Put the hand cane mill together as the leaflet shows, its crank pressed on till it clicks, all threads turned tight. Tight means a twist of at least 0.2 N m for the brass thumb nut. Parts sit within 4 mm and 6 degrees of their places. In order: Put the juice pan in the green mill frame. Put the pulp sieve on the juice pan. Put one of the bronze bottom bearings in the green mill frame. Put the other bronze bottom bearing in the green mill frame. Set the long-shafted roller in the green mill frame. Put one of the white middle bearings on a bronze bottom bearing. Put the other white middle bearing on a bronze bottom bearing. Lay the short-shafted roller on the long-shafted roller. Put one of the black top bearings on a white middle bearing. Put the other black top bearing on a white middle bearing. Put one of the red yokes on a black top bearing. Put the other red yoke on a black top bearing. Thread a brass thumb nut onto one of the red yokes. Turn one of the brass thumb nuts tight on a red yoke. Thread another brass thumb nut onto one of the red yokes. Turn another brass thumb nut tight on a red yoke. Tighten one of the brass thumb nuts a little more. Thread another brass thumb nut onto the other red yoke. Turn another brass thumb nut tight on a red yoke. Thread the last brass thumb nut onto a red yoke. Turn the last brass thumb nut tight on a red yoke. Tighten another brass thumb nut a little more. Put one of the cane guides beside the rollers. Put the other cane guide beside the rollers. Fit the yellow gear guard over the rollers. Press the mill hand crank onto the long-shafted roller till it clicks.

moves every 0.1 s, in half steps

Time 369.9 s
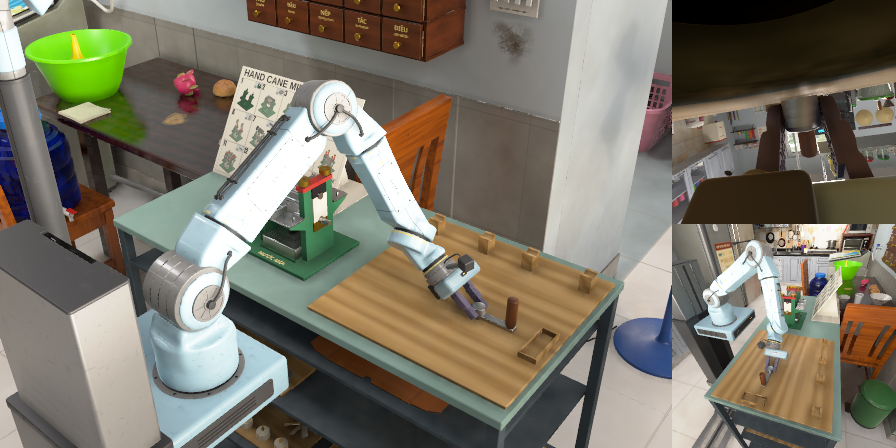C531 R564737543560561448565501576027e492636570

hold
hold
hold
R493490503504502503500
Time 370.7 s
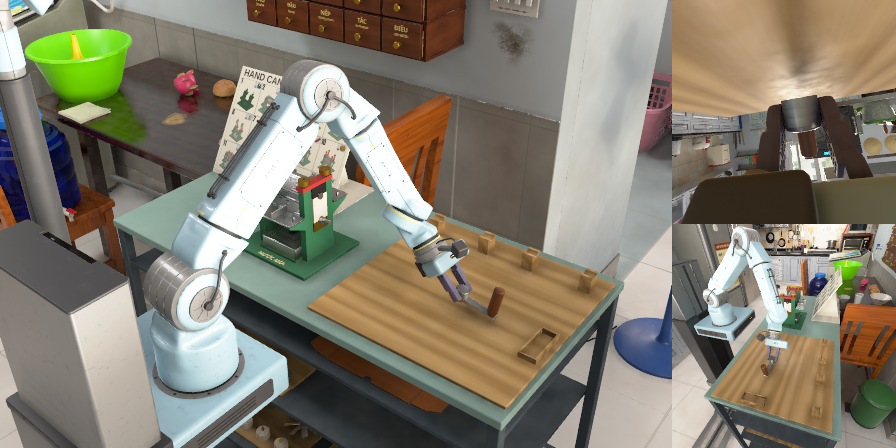C531 R556731549549575456566501575027e488623559

R413460563539500545500
R408462566541500547500
R406466566541500547500
R406468568541500547500
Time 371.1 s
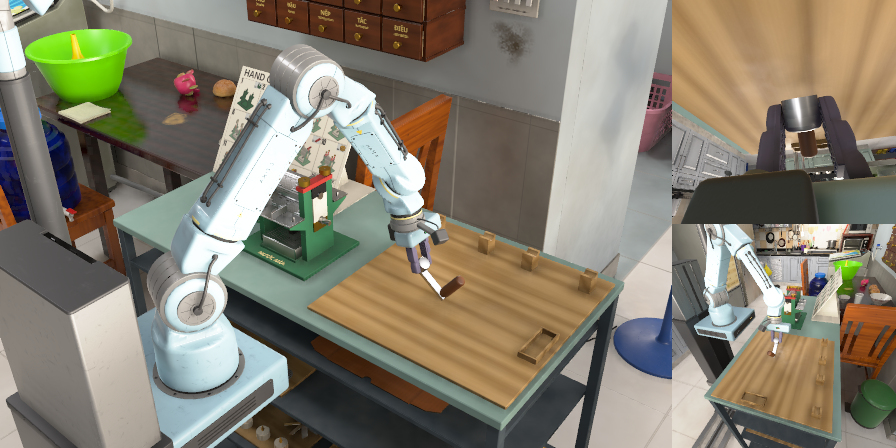C531 R534722564515598486565501576027e486611538

R404472567541500547500
R401476571541500549500
R404480569541502547500
R404484569541502547500
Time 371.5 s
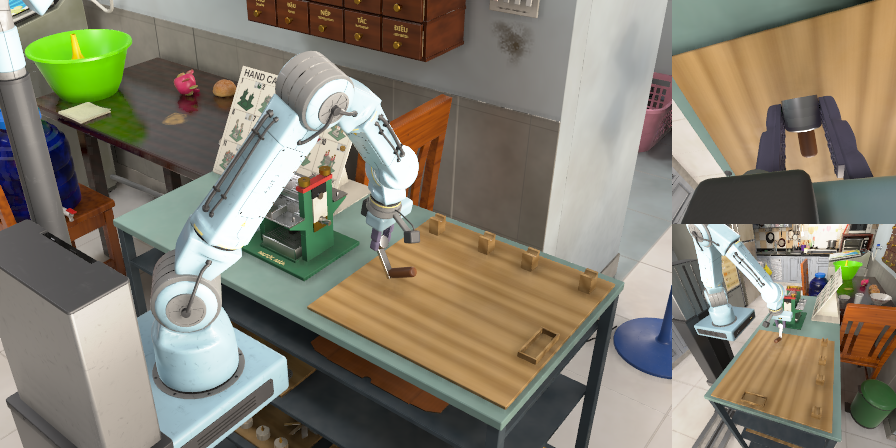C531 R513718580481597516565500576027e490610525

R404490567541500547500
R411496560537500545500
R431502550529502535500
R456504531519502521500
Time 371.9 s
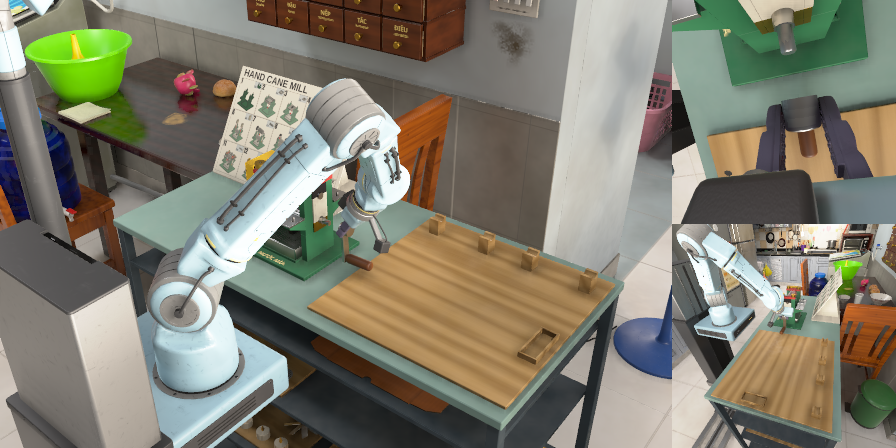C531 R496717592456581538565501576027e502618516

R479504515510500512500
hold
R500500500500500500500
hold
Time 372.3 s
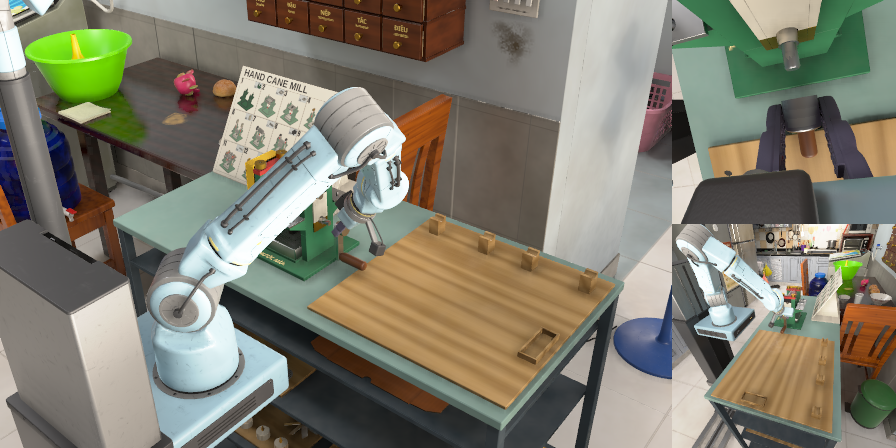C531 R495718592453579540565501576027e505621515

hold
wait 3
R500502498
hold
R500500500
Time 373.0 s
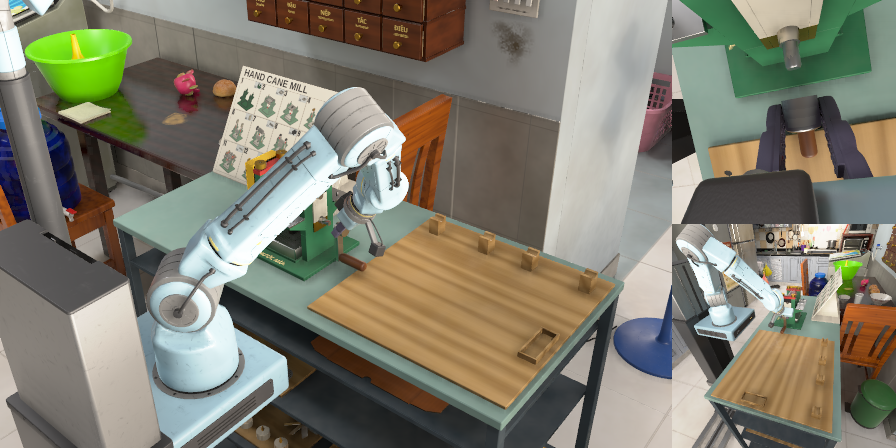C531 R495718592453579540565501576027e505621515

hold
R498498502
R489496508
R481496517
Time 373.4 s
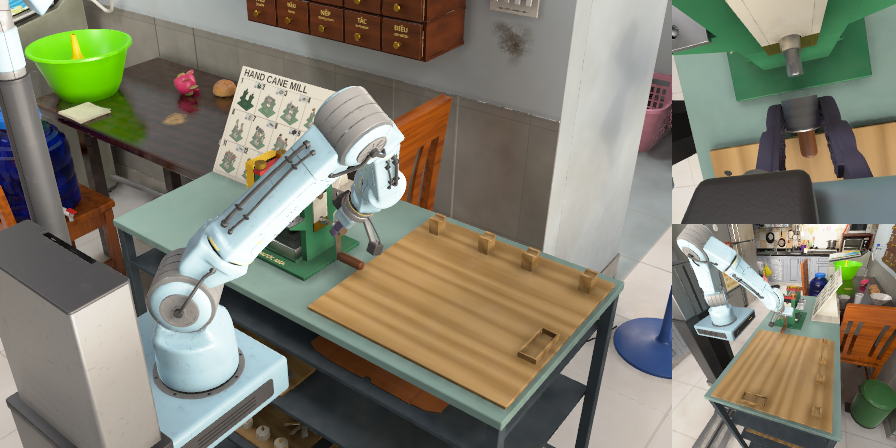C531 R493718594453579540565501576027e504621515

R481496517502498500500
R486498514
R488498510
R488500510
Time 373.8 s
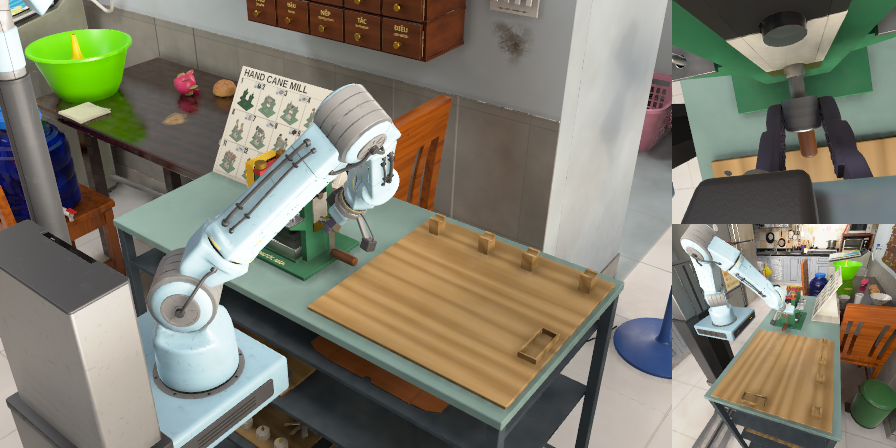C531 R490717597453579540565500576027e504621518

hold
hold
R500498500
hold
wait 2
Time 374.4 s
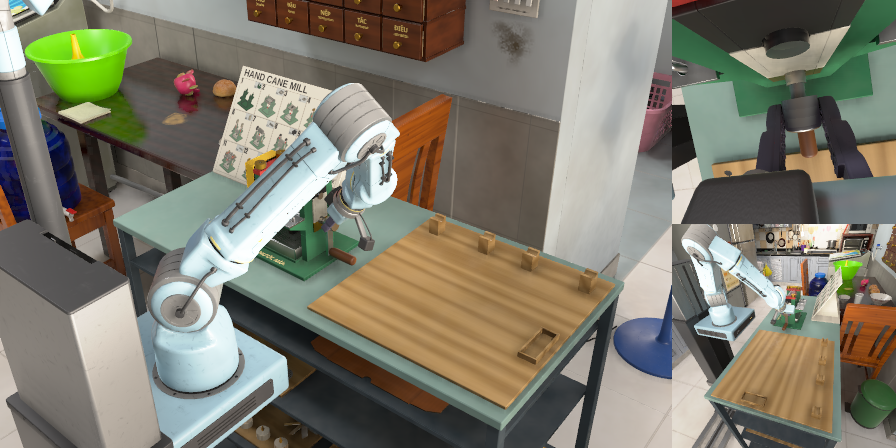C531 R489717597453579540565500576027e504621518

R495500503
R491500507
R490498509
R493498507
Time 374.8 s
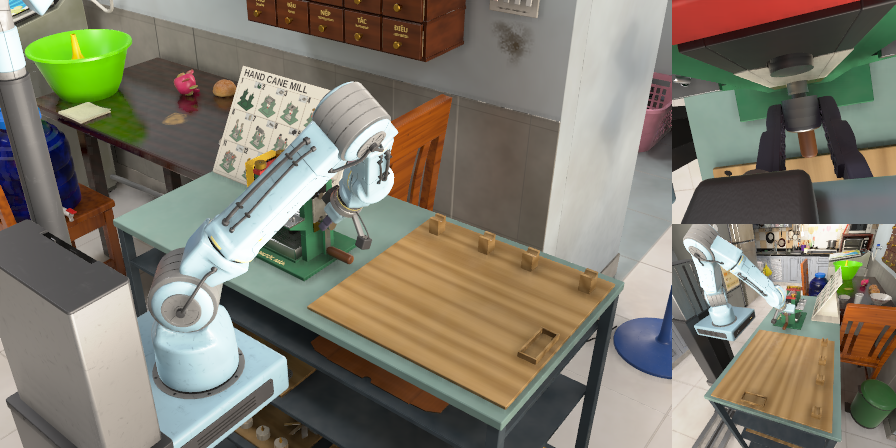C531 R488717598453579540565500576027e504621519

R493500507
R493500505
hold
R495498503
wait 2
R498498500
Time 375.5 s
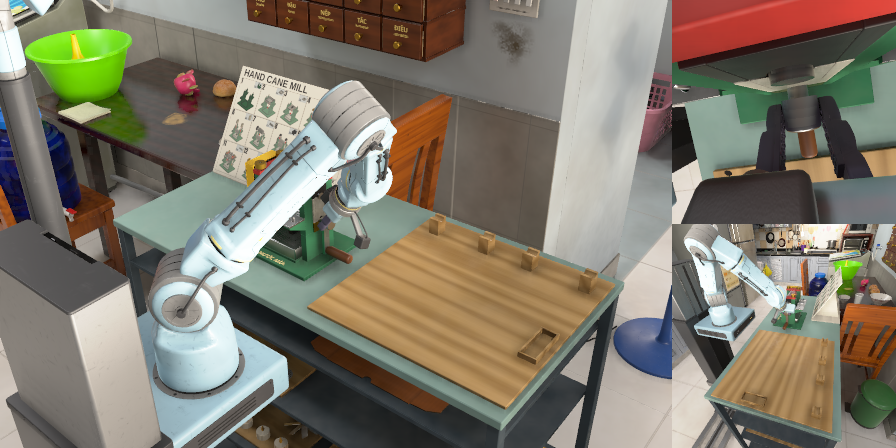C531 R487717599453579540565500576027e504620520

R502498498
R505498495
R507498493
R507498493
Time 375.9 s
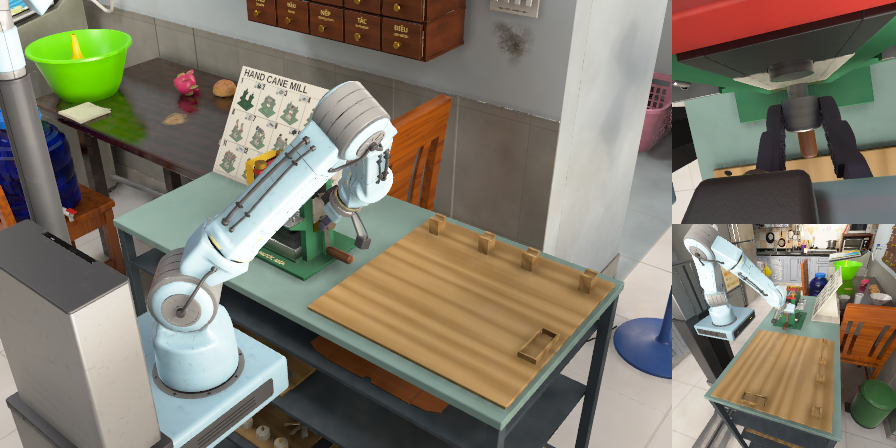C531 R488717598453579540565500576027e504621520

hold
hold
R505500497500500500540
R505500497500500500540
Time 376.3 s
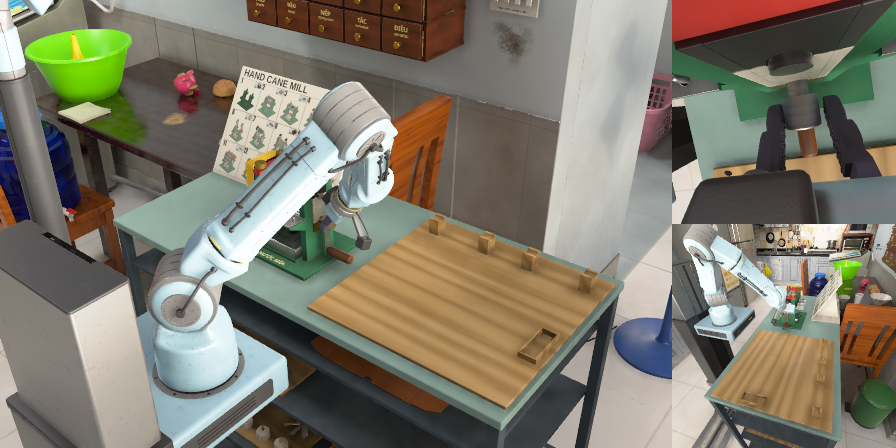C531 R488717598453579540565500576036e504621519

R502500498500500500540
R500500500500500500530
hold
hold
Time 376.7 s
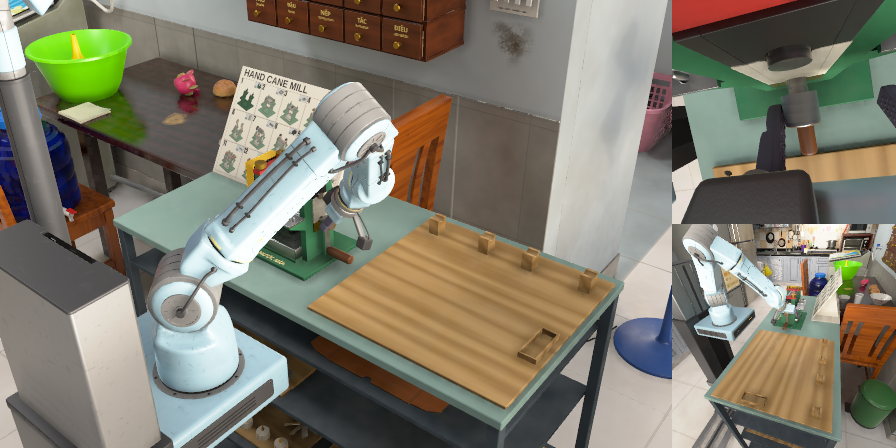C531 R488717598453579540565500576072e504621519

R500494498
R503486494
R508470487
R517448483
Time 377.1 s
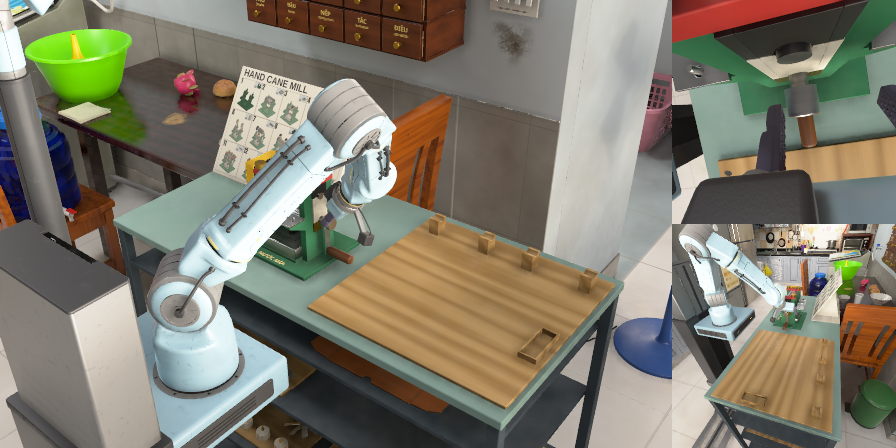C531 R490712596453579540565500576072e502619517

R517430484
R509422493
R502424498
R500440500
